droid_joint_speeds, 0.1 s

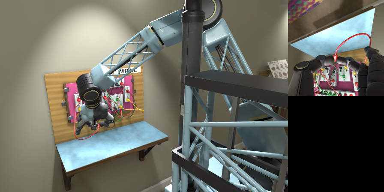R joints -81 29 47 107 -68 57 17, -152 677 936, 30 49 -82, -85 53 1, 4, tips 0 -17 158, 30 95 176, 0 11 161, -30 95 176. Torso joints 336. Base. Camera -499 -143 1342, 58 76 -29, 79 -61 -1

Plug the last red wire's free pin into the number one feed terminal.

[-0.07, 0.11, 0.03, -0.34, 0.01, 0.31, -0.82, 1.00, 0.000, 0.010, 0.000, 0.000, 0.000, 0.000, 0.000, -0.020, 0.000, 0.000, 0.000, 0.000, 0.000, 0.000, 0.000, 0.00]
